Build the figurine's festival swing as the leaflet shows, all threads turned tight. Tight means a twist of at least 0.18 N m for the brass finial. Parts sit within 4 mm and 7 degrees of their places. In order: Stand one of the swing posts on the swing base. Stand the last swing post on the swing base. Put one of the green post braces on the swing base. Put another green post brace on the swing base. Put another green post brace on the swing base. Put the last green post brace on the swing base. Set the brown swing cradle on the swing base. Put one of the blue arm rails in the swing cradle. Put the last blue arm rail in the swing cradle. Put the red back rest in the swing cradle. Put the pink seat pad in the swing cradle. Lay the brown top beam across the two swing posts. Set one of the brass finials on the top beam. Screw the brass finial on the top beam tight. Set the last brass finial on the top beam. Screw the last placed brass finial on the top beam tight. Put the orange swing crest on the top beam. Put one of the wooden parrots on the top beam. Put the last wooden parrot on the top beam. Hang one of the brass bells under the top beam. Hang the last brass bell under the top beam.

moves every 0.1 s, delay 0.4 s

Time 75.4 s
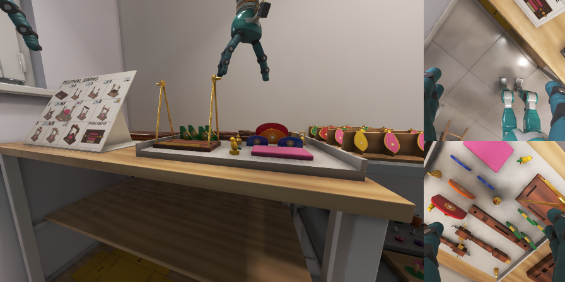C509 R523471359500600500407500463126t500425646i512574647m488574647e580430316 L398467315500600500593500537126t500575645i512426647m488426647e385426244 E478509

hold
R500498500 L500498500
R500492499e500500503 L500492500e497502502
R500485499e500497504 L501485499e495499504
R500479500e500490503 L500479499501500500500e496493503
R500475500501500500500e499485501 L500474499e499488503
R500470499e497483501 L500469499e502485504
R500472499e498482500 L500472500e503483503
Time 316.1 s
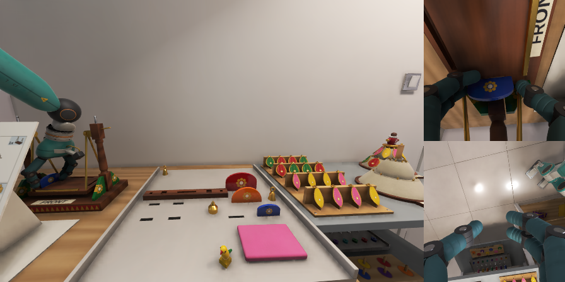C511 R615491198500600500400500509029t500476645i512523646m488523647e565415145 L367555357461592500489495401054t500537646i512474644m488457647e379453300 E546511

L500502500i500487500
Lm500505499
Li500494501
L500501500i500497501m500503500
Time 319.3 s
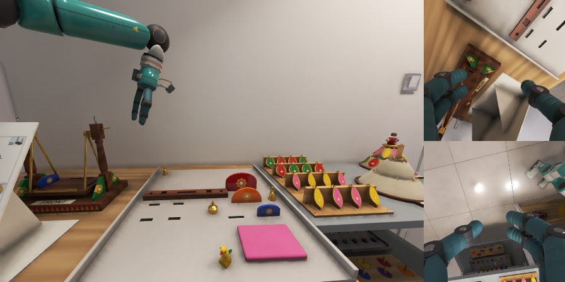C511 R615492198500600500400500509029t500476645i512523646m488523647e565415145 L446506362475596492558508419068t500543646i512458647m488458647e399453320 E546511

L547525484501487497500e526508512
L547526484500487497500
L547526484500487497500
L547527484501487497500
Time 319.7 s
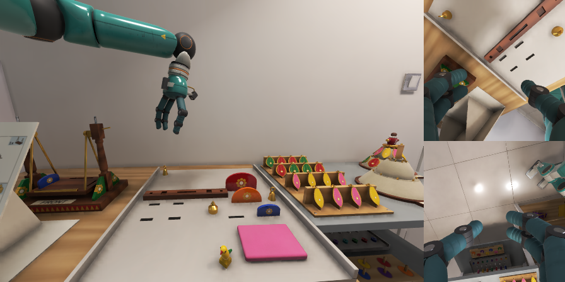C511 R615492198500600500400500509029t500476645i512523646m488523647e565415145 L468514358481597489573507431068t500543646i512458647m488458647e412455328 E546511

L546526484501487497500
L546526484500487497500
L547526484500487497500
L547526483501487498500
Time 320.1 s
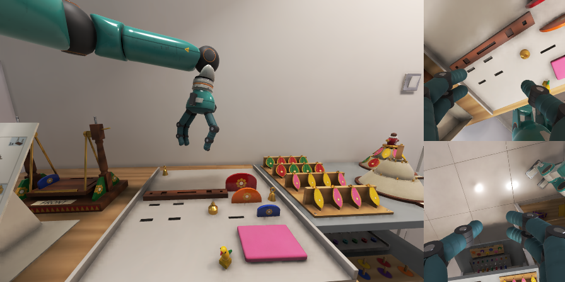C511 R615492198500600500400500509029t500476645i512523646m488523647e565415145 L489525350487598486584504447068t500543646i512458647m488458647e424460333 E546511

L547526483501487498500e536513502
L546526484501487497500e536513500
L544525485500487497500e534515498
L540521486500489497500
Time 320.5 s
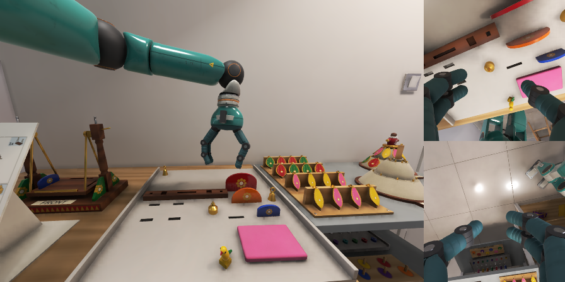C511 R615492198500600500400500509029t500476645i512523646m488523647e565415145 L509536343493599485593501464068t500543646i512458647m488458647e438466337 E546511

L530518489500492498500
L520512493501494499500
L510506497
L503501499
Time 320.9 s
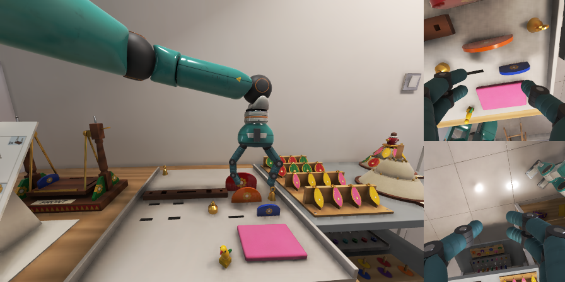C511 R615491198500600500400500509029t500476645i512523646m488523647e565415145 L528547337499599484598498482068t500543646i512458647m488458647e454472337 E546511

hold
hold
L500510500
L501520499499500500500
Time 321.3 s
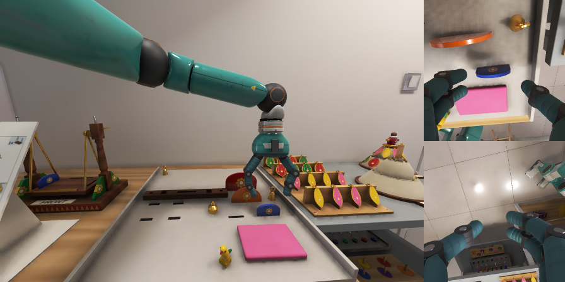C511 R615491198500600500400500509029t500476645i512523646m488523647e565415145 L536551334501599485599497489068t500543646i512458647m488458647e462476335 E546511

L501525499
L501523500
L500518499
L499513499
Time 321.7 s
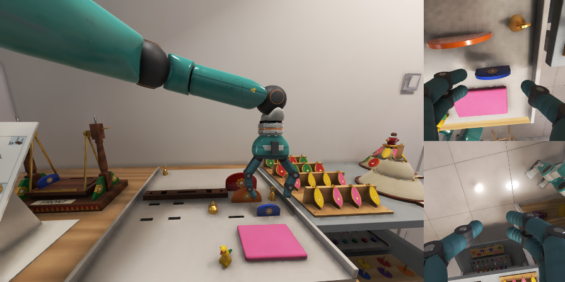C511 R615492198500600500400500509029t500476645i512523646m488523647e565415145 L536554334501599485599497489068t500543646i512458647m488458647e463477335 E546511

L500506500
L500502500
hold
Lt500496500i500504500m500504500
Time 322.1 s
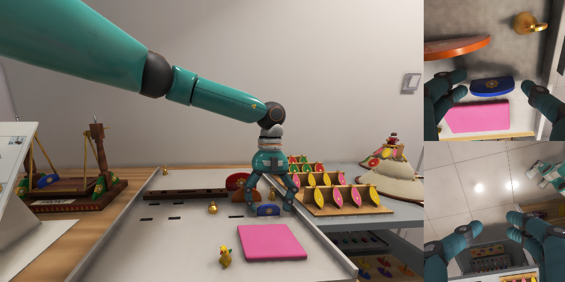C511 R615491198500600500400500509029t500476645i512523646m488523647e565415145 L536562333501599484599497489068t500543646i512458647m488458647e464482335 E546511

Lt500489500i500512500m500512500
Lt500496500i500503500m500503500
Lt500492499i500506499m500506499
Lt500490498i500507499m500509499
Lt500489498i500508499
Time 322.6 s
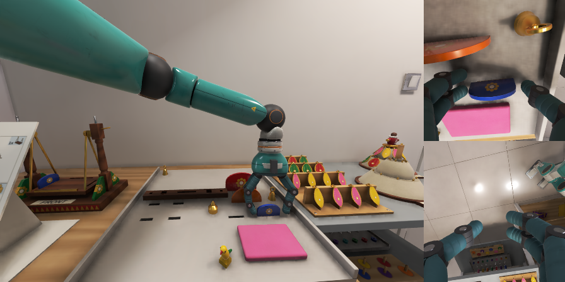C511 R615491198500600500400500509029t500476645i512523646m488523647e565415145 L536563333501599484599497489067t500542646i512458647m488458647e464483335 E546511

Lt500487497i500509498m500514498
Li500507499m500516498
Lt500488498i500505499m500517497
Li500503500
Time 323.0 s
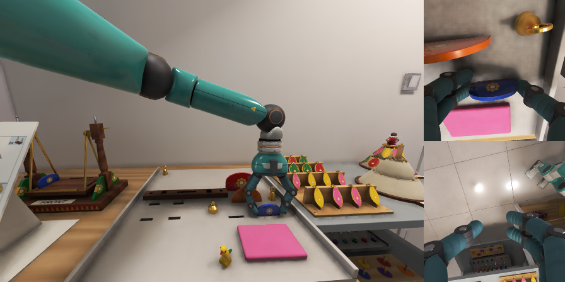C511 R615491198500600500400500509029t500476645i512523646m488523647e565415145 L536563333501599484599497489053t500535645i512466646m488463647e464483335 E546511

hold
hold
L500493500
L500485500500499500500
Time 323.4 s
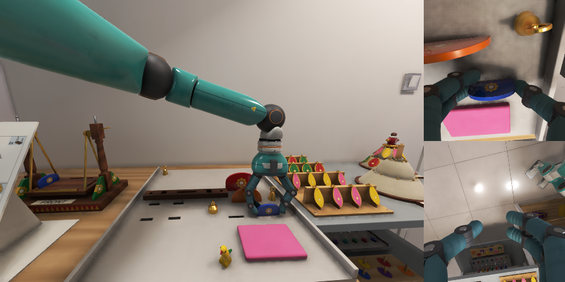C511 R615491198500600500400500509029t500476645i512523646m488523647e565415145 L536563333501599484599497489047t500533645i512475645m488462647e464483335 E546511

L500476500500497500500
L499470500500494500500
L496461503501490499500
L490457507501486499500
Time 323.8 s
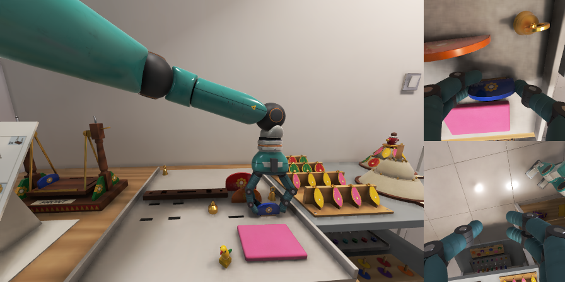C511 R615491198500600500400500509029t500476645i512523646m488523647e565415145 L536562333501599484599497489046t500533645i512477645m488462647e464483335 E546511

L476467516500484499500
L463482524500484500500e460484504
L456493529500485500500e457488502
L455498531500486499500e457492499
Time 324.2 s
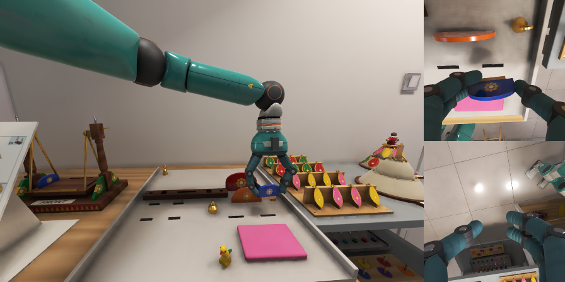C511 R615491198500600500400500509029t500476645i512523646m488523647e565415145 L535547334504599486600496501046t500533645i512477645m488462647e460476336 E546511

L454500531500486499500
L454500531500486499500
L454501531500487499500
L454500531500487499500
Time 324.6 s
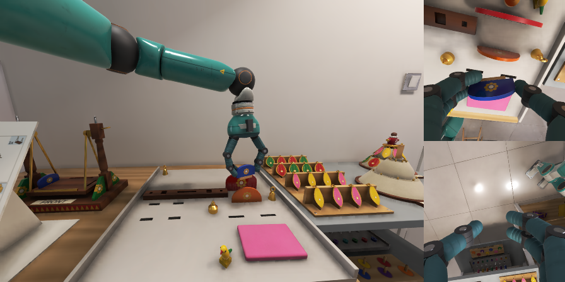C511 R615491198500600500400500509029t500476645i512523646m488523647e565415145 L520540345508599487597495524046t500533645i512477645m488462647e445468337 E546511

L454500531500486500500
L454500531500486500500
L454500530500486499500
L453500529500486499500
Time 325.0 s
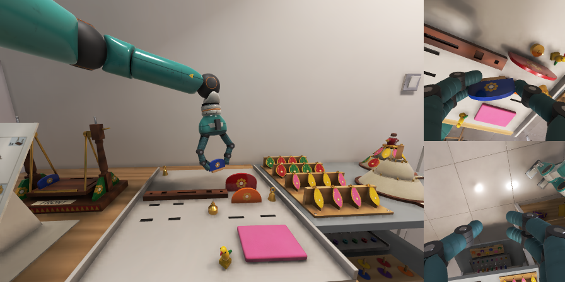C511 R615492198500600500400500509029t500476645i512523646m488523647e565415145 L500540358513599489590493543046t500533645i512477645m488462647e427467335 E546511

L451501525500486499500
L449503521500486499500
L448504516500486498500
L447504513499486498500
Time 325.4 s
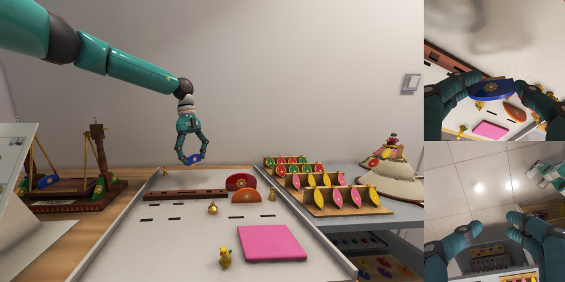C511 R615492198500600500400500509029t500476645i512523646m488523647e565415145 L480540371516598492579492561046t500533645i512477645m488462647e415465331 E546511

L446504510499486498500
L445505509498486498500
L445505508498486498500
L446505508499487498500
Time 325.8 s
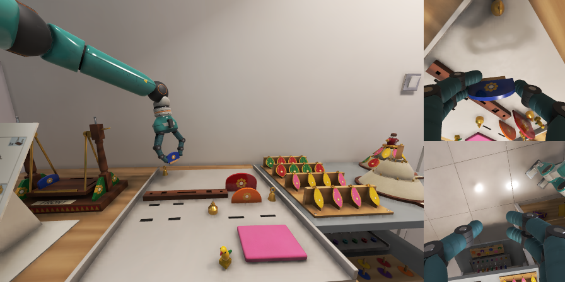C511 R615492198500600500400500509029t500476645i512523646m488523647e565415145 L458542380520598495564491576046t500533645i512477645m488462647e405463326 E546511

L446505508499487499500
L445505508498486499500
L446505508498486498500
L446505508499487498500
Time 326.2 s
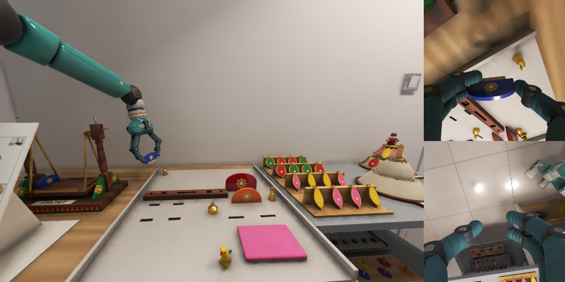C511 R615492198500600500400500509029t500476645i512523646m488523647e565415145 L435544384524597497547491588046t500533645i512477645m488462647e397460321 E546511

L449505508499487498500
L454505507499488499500
L465504505499491499500
L477502504500495499500
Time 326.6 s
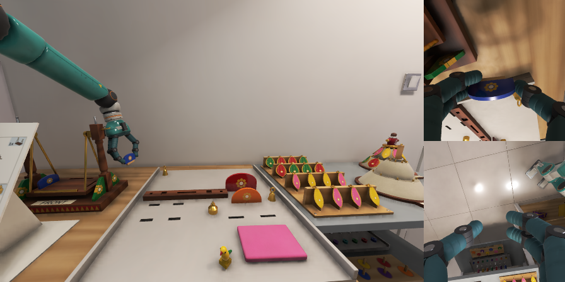C511 R615492198500600500400500509029t500476645i512523646m488523647e565415145 L412546387527596500528493596046t500533645i512477645m488462647e394460318 E546511

L489501502500498500500
hold
hold
hold
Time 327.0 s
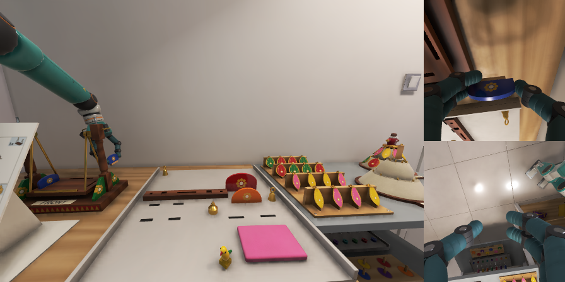C511 R615492198500600500400500509029t500476645i512523646m488523647e565415145 L394548390529596502513494599046t500533645i512477645m488462647e394465320 E546511

hold
L502501491498499500500
L504502481497499500500
L505501470497500501500
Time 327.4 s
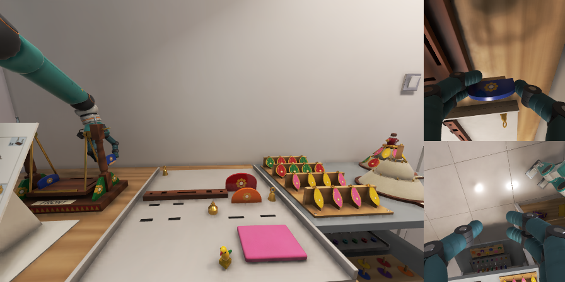C511 R615492198500600500400500509029t500476645i512523646m488523647e565415145 L392548390529596503512494599046t500533645i512477645m488462647e394466321 E546511

L505500462497500501500
L504500457
L503500457
L502501462
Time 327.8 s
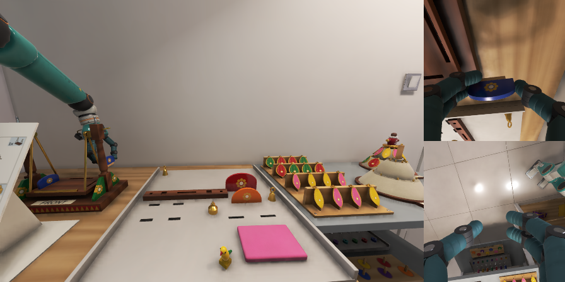C511 R615492198500600500400500509029t500476645i512523646m488523647e565415145 L394549385528596500511496599046t500533645i512477645m488462647e393463319 E546511

L502502469
L504506481
L505509492
L504508498
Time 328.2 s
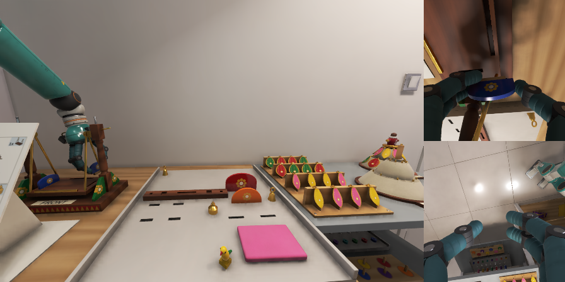C511 R615492198500600500400500509029t500476645i512523646m488523647e565415145 L395549367527596499511498599046t500533645i512477645m488462647e388450309 E546511

hold
hold
hold
L499503500501500500500
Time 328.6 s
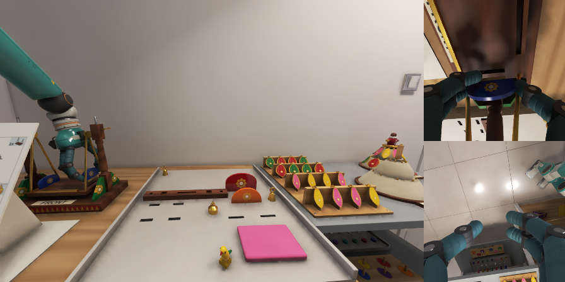C511 R615492198500600500400500509029t500476645i512523646m488523647e565415145 L397551360528596499511498599046t500533645i512477645m488462647e387445305 E546511

L498506500502500500500
L498506499
L499504500
L500503500
L500502500
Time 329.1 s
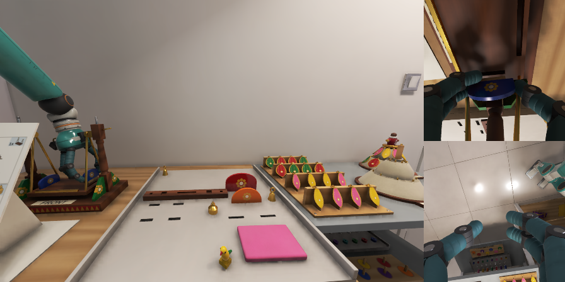C511 R615492198500600500400500509029t500476645i512523646m488523647e565415145 L397552360528596499511498599046t500533645i512477645m488462647e387446305 E546511

L500502500
L500503500
hold
hold
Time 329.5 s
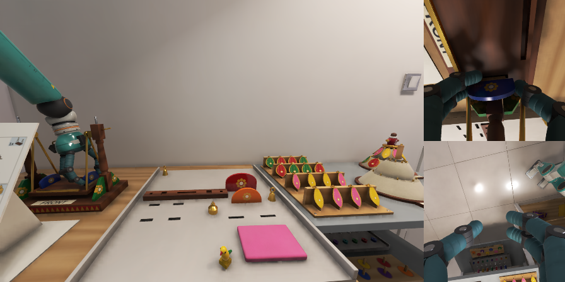C511 R615492198500600500400500509029t500476645i512523646m488523647e565415145 L396554360528596500511497599046t500533645i512477645m488462647e387446306 E546511

L500500500
L500498500
L500497499501500501500
L501496499501501502500
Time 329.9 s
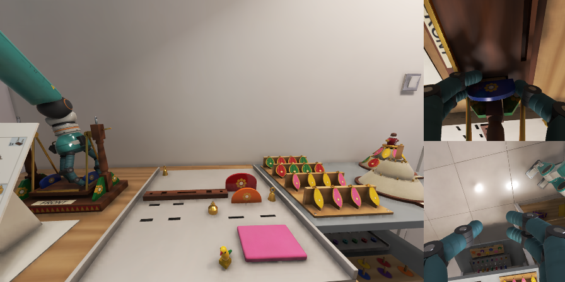C511 R615492198500600500400500509029t500476645i512523646m488523647e565415145 L396554360528596500511497599046t500533645i512477645m488462647e387447306 E546511

hold
L500499500
hold
hold
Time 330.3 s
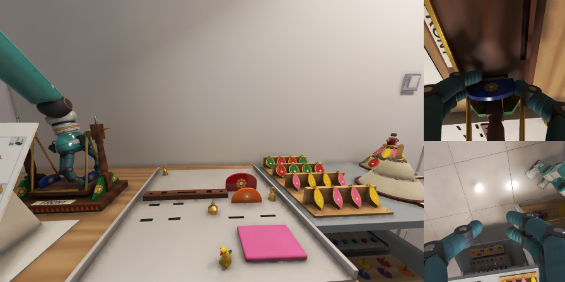C511 R615492198500600500400500509029t500476645i512523646m488523647e565415145 L396554360527596500511496599046t500533645i512477645m488462647e387446305 E546511

hold
hold
L499501501501500500500
L498502502502499500500
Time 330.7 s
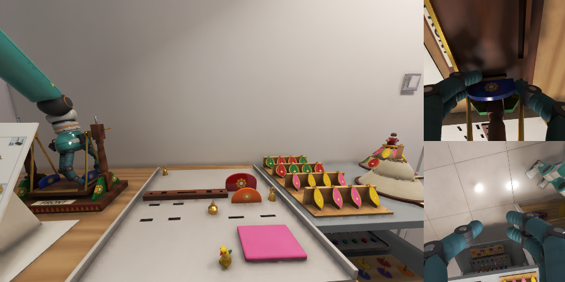C511 R615492198500600500400500509029t500476645i512523646m488523647e565415145 L396553360526597501512496599046t500533645i512477645m488462647e387445305 E546511

L499502501
L500502500
L500503500
L499503500
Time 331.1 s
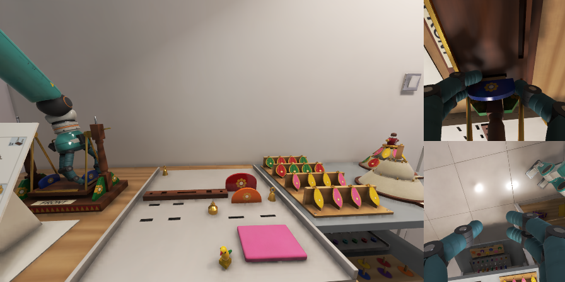C511 R615492198500600500400500509029t500476645i512523646m488523647e565415145 L396553360526597502512495599046t500533645i512477645m488462647e387445305 E546511

L499503500
L500502500
hold
hold
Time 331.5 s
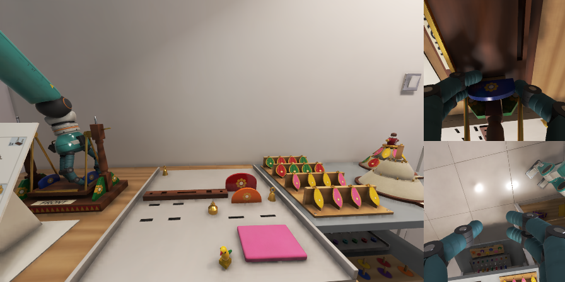C511 R615492198500600500400500509029t500476645i512523646m488523647e565415145 L396554361526597503511494599046t500533645i512477645m488462647e387446305 E546511

L501502500500500504500
L502503500499499507500t500492499m500513498
L502502500500499505500t500497500m500504500
Lt500501500i500499500m500499500
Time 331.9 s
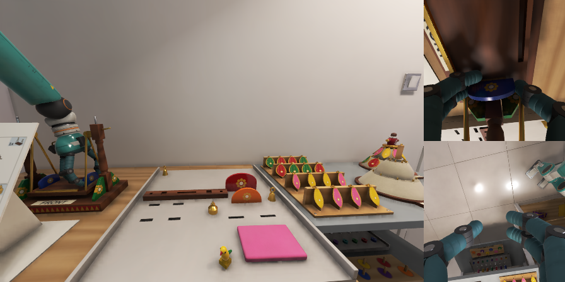C511 R615492198500600500400500509029t500476645i512523646m488523647e565415145 L396555361526597503511494599046t500533645i512477645m488462647e387446306 E546511

Lt500502500i500498500m500498500
Lt500503500i500496500m500497500
Lt500504500i500495500m500496500
Lt500508500i500485501m500492500
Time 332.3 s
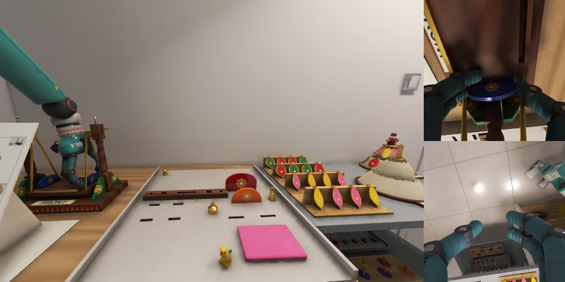C511 R615492198500600500400500509029t500476645i512523646m488523647e565415145 L396556360520598503511495599048t500534646i512477645m488461647e387446306 E546511

Li500486502m500496500
Li500488501m500500499
Li500491501m500504500
Li500493501
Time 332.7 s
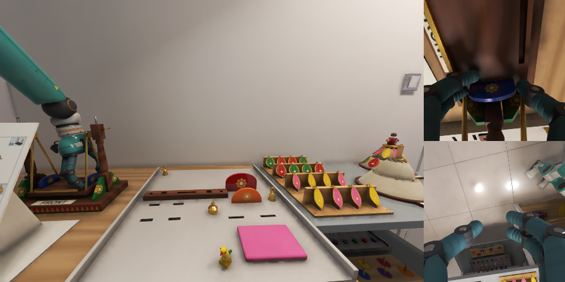C511 R615492198500600500400500509029t500476645i512523646m488523647e565415145 L396556360520598503511495599055t500537646i512473645m488458647e387445306 E546511

L500501500i500493501
Li500493501m500503500
Li500494500m500503500
L500500500m500503500
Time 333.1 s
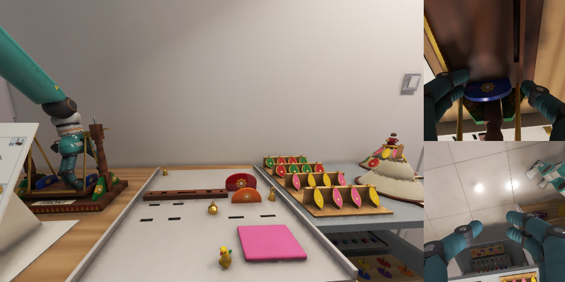C511 R615492198500600500400500509029t500476645i512523646m488523647e565415145 L396556361520598503511495599068t500543646i512461646m488456646e387445306 E546511

L498492499i500495500m500503500
L496481499500500500500
L496469499i500502500m500500499
L497462499i500504500m500499500
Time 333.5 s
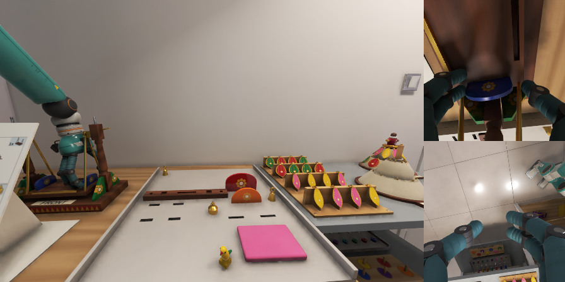C511 R615492198500600500400500509029t500476645i512523646m488523647e565415145 L396555361520598502511495599069t500543646i512458647m488457647e387445306 E546511

L504457500e498482481
L512454501
L515453501
L515453500
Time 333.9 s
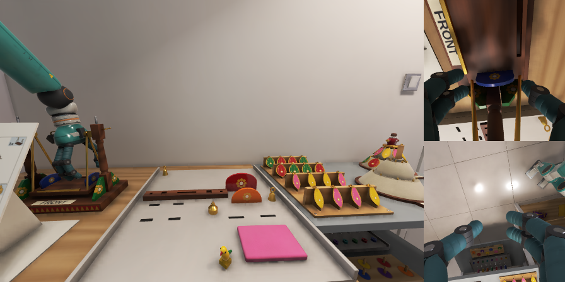C511 R615492198500600500400500509029t500476645i512523646m488523647e565415145 L395546360519598503511495599069t500543646i512455647m488459646e387441303 E546511

L516452500
L516452501500501499500t500496500i500504500m500504500
L513451501501506499500t500488500i500512500m500512500
L511451501502513499500t500488500i500512500m500512500
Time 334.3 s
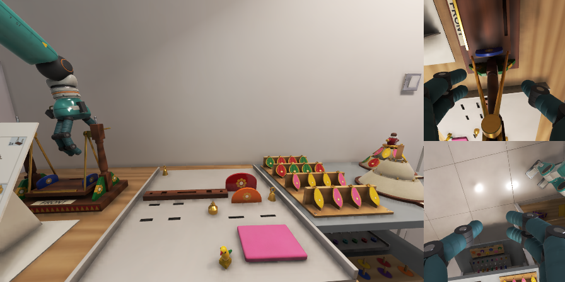C511 R615492198500600500400500509029t500476645i512523646m488523647e565415145 L399526360519598503511495599069t500543646i512457647m488458647e387433294 E546511

L513456501504524499500t500488500i500512500m500512500
L520466500505534499500t500488500i500512500m500512500
L532489501505536501500t500488500i500512500m500512500
L545512501505535503500t500497499i500503499m500503499
